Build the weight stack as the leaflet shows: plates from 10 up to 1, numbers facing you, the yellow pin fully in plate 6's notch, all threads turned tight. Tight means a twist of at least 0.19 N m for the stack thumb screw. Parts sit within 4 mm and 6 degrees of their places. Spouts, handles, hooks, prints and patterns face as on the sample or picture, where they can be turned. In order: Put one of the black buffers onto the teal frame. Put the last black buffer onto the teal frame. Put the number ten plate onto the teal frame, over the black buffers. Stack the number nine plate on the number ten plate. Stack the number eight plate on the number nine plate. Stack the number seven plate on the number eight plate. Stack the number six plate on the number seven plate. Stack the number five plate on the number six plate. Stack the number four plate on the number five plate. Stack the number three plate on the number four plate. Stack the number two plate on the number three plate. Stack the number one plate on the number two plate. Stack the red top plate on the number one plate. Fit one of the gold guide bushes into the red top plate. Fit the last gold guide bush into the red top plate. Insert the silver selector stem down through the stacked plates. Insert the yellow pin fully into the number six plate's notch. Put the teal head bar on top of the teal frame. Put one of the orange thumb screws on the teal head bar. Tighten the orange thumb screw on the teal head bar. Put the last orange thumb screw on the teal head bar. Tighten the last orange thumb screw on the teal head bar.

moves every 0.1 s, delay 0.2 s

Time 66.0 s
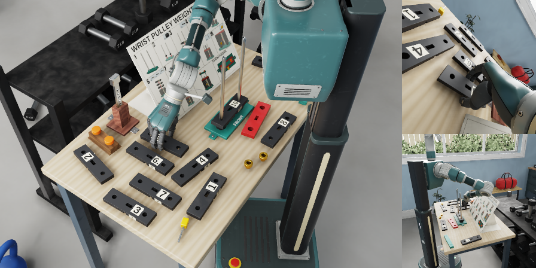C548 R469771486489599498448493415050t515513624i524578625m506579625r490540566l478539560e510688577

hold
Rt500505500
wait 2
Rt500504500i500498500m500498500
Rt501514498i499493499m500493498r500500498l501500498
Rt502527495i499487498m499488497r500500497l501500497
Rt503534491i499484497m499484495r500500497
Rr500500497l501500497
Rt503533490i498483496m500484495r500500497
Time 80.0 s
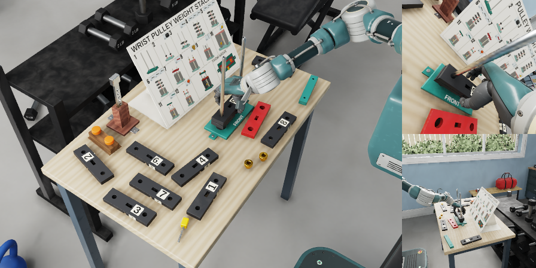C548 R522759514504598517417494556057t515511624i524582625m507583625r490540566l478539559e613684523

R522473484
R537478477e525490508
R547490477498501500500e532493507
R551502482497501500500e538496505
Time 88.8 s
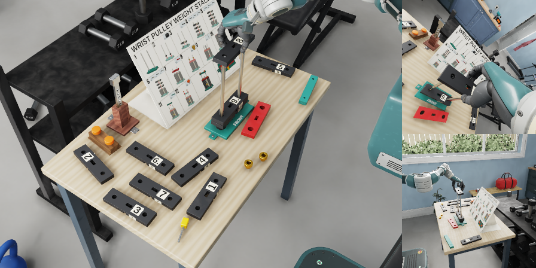C548 R522699514503600509417497556040t514520624i523575625m506575625r490543556l478542551e617657530

hold
hold
R500496497
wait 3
R500509498
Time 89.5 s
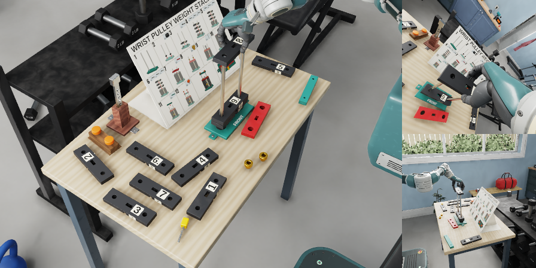C548 R522699513503600509417497556040t514520624i523575625m506575625r490543556l478542551e617657530

R500522499
R501536499
R500543499
R501547498e501520498
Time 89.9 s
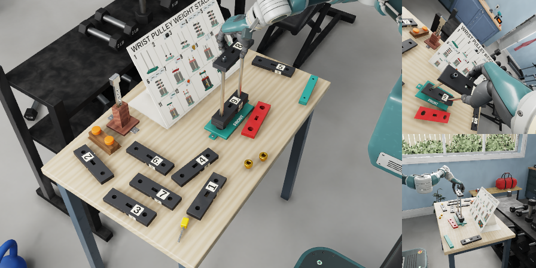C548 R522710514503600509417498556040t513520624i523575625m506575625r490543556l478542551e617662529

R500547498e499519497
R500546498e498520496
R500546498e497521495
R501547498e498521495
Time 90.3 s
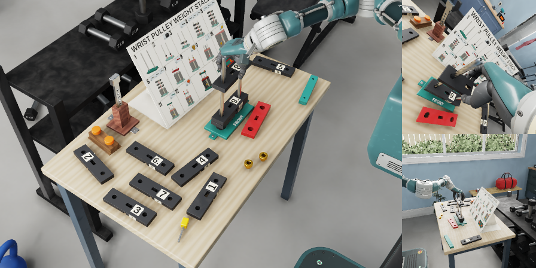C548 R522731514503599509417498556040t513520624i523575625m506575625r490543556l478542551e617670528

R501546498e496520494
R501540498t504534489i499483496
R500531499
R500521498
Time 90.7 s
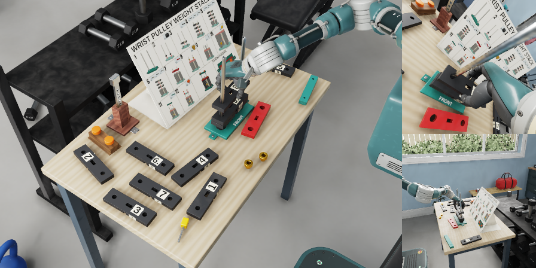C548 R521749514503600509417498556040t513520624i523575625m506575625r490543556l478542551e616679526

R501513498
R500504499
hold
hold
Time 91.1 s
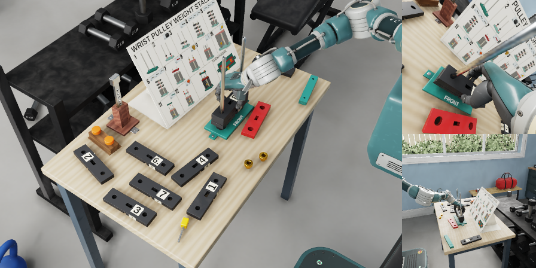C548 R521756513503600509417497556040t514520624i523575625m506575625r490543556l478542551e615683524

R500500498t502526493i499487498m500487496
Rt501509499i500496500m500495499
Rt500499500i500501500m500501500
R501500499t500499500i500501500m500501500
Rt500499500i500502500m500502500
Rt500498500i500502500m500502500
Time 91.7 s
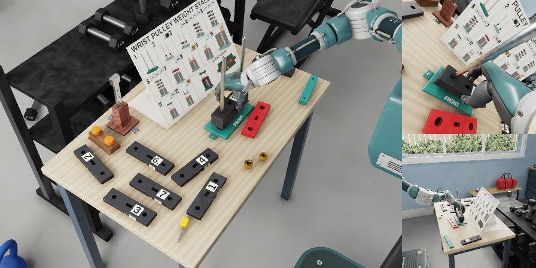C548 R521756514503600509417497556045t514517624i524577625m506577626r490543556l478542551e615683524

Rt500494500i500506500m500505500r500499501l500499501
Rt501493500i500507500m500506500r500497503l500500503
Rt501495500i500504500m500504500r500498506l500499504
Rt501498500i500500499m500501500l501498506
Ri500499500r500500503
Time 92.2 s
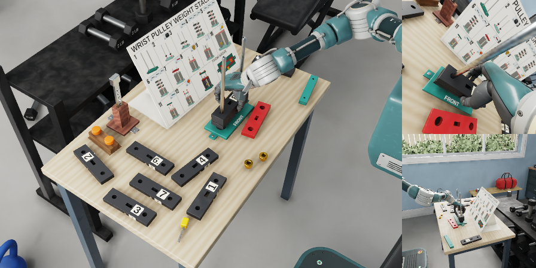C548 R521756513503600509417497556056t514512624i524583626m506582626r490541558l478542553e615683524

Rt500501500r500500502l500500502
Rr500500502l500500502
Rr500500502
Rr500500502l501499502
Rr500500502
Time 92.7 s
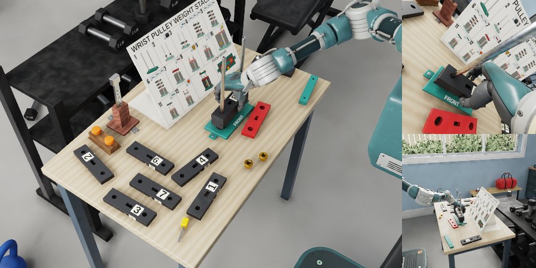C548 R521756514503600509417497556056t515511624i524583625m506583626r490540565l478539559e615683524

R500497498
R502488497
R505478495
R517476488e512488506
R529480480500501499500e518488507
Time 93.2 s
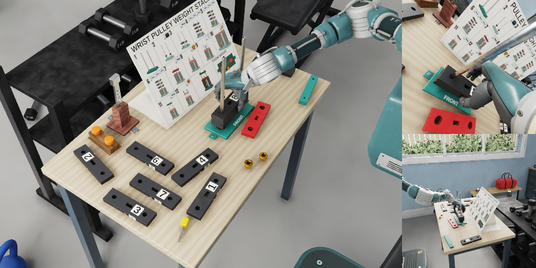C548 R523750512503600509417497556056t515511624i524583625m506583626r490540566l479539560e616681525

R531485478500504500500
R526490480500508500500
R519496484500512500500
R513500488500516499500
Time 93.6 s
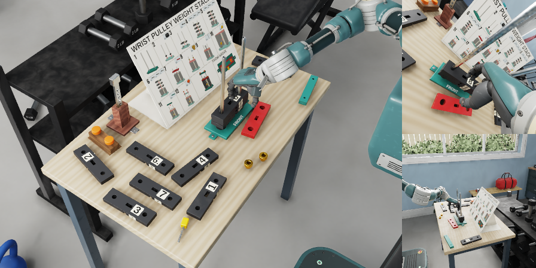C548 R534745505503600509420497560056t515511624i524583625m506583626r490540566l479539560e623679527

R510503489500517499500
R510505488500517500500
R511504489500514500500
R510503491500511500500
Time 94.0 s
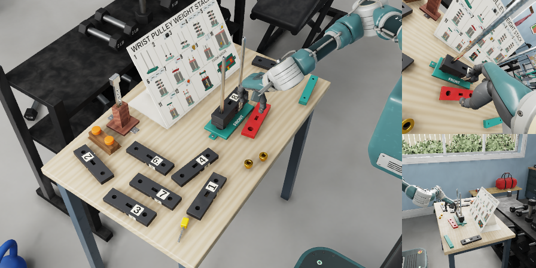C548 R539746501505600508437497577056t515511624i524583625m506583626r490540566l479539560e619683525

R506502495500506500500
hold
hold
hold
